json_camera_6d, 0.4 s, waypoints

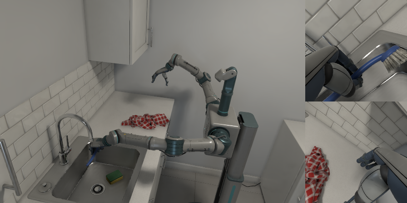R 53 -142 1663, -5 88 47, -94 -20 28, 93, tips 15 -10 122, 21 103 119, 4 105 123, -13 105 119, -28 101 98. L -351 305 1356, -28 80 52, 91 39 -10, 0, tips 15 -41 120, 20 -54 120, 5 -48 121, -13 -51 118, -27 -51 106. Camera 1881, 5 -88 -47
{"right": {"position": [0.053, -0.142, 1.663], "rotation": [-0.342, 0.422, -0.840, -0.938, -0.204, 0.279], "gripper": 0.093, "thumb": [0.015, -0.010, 0.122], "index": [0.021, 0.103, 0.119], "middle": [0.004, 0.105, 0.123], "ring": [-0.013, 0.105, 0.119], "little": [-0.028, 0.101, 0.098]}, "left": {"position": [-0.351, 0.305, 1.356], "rotation": [0.287, -0.450, 0.845, 0.915, 0.390, -0.103], "gripper": 0.000, "thumb": [0.015, -0.041, 0.120], "index": [0.020, -0.054, 0.120], "middle": [0.005, -0.048, 0.121], "ring": [-0.013, -0.051, 0.118], "little": [-0.027, -0.051, 0.106]}}

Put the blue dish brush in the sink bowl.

{"right": {"position": [0.053, -0.142, 1.663], "rotation": [-0.342, 0.422, -0.840, -0.938, -0.204, 0.280], "gripper": 0.093, "thumb": [0.015, -0.010, 0.122], "index": [0.021, 0.103, 0.119], "middle": [0.004, 0.105, 0.123], "ring": [-0.013, 0.105, 0.119], "little": [-0.028, 0.101, 0.098]}, "left": {"position": [-0.360, 0.399, 1.393], "rotation": [0.286, -0.448, 0.847, 0.915, 0.391, -0.101], "gripper": 0.000, "thumb": [0.013, -0.050, 0.116], "index": [0.020, -0.049, 0.119], "middle": [0.005, -0.046, 0.120], "ring": [-0.012, -0.051, 0.119], "little": [-0.027, -0.049, 0.106]}}
